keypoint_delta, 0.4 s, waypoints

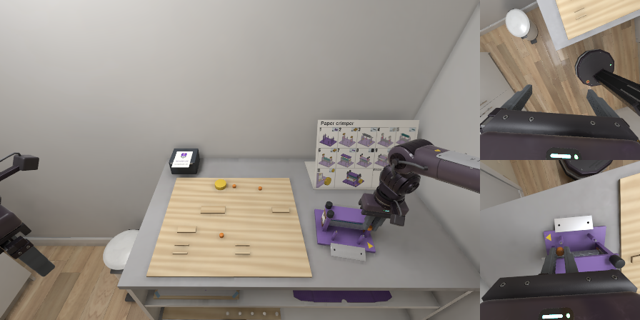R 413 619 416, 0 100 -1, -98 0 18, 15. L -386 385 204, 0 100 0, 89 0 -45, 110. Base. Camera 737, 0 64 77, 100 0 0

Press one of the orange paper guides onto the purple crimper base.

R499516500493500502506500499 L499500500500501500500501500 B500500500
